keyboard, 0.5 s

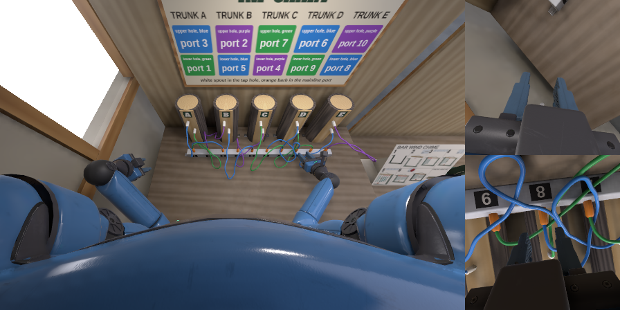R 404 784 416, -14 50 85, -99 1 -17, 36. L -381 615 276, -1 87 49, 53 42 -74, 36. Base. Head 0 62. Camera 1738, 0 88 47, 100 0 0

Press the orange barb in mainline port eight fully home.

R> a2 f8 w6 x3
